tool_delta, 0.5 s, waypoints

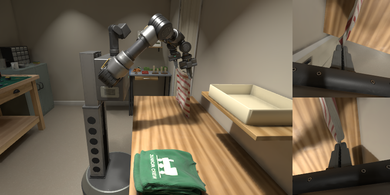R 315 243 1111, 29 96 1, 96 -29 5, 3. L 294 243 1528, 29 96 2, -96 29 -5, 3. Base. Camera 566, 1 34 94, 100 -2 0

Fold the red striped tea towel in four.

R499448518504500500501 L500552517496500500497
